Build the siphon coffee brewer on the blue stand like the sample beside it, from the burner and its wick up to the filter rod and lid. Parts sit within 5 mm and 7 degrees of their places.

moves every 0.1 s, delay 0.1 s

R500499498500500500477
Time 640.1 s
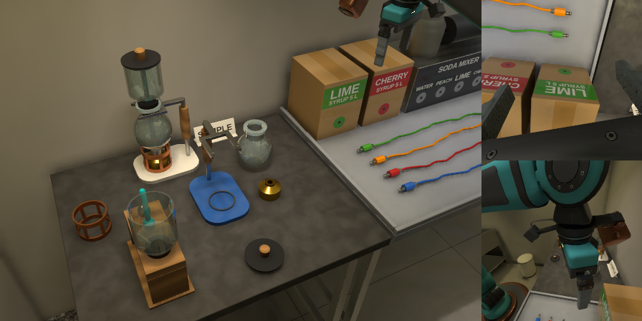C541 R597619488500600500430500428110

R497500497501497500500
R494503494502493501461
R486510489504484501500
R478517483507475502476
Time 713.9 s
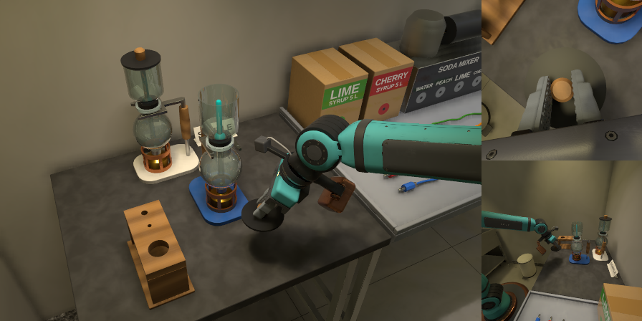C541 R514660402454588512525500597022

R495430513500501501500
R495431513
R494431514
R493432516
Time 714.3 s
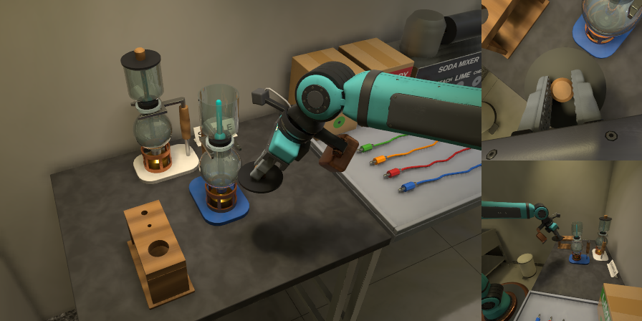C541 R513637407454588513526500597022

R491433519
R488434522500501500500
R484438526
R479445532
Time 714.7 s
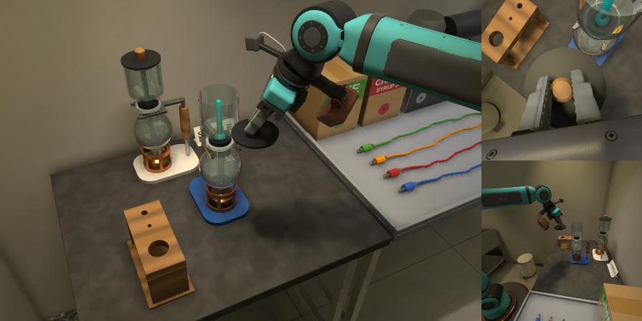C541 R509614413454588513527500596022

R474459539501501501500
R468475545
R467491545500502501500
R470504540
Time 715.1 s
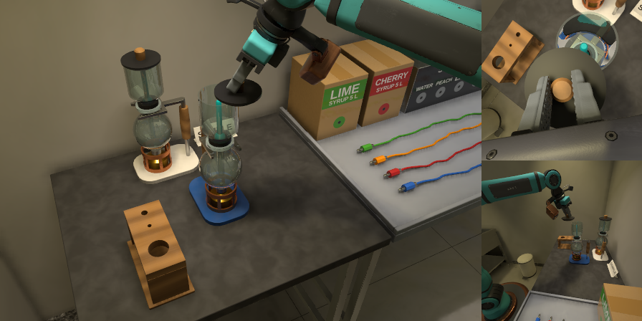C541 R500601427454588513528500596022

R478510530
R486512519
R493509510
R497507505
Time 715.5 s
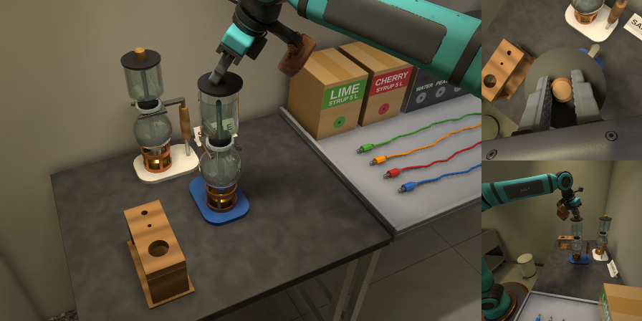C541 R492604437454588514529500596022

R499504501
hold
hold
hold
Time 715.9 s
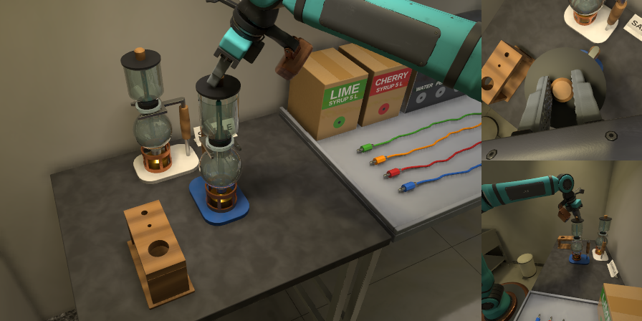C541 R491606437454588514529500596022

R501500500501500500500
R500502500
R500505500
R501507499
R501508499
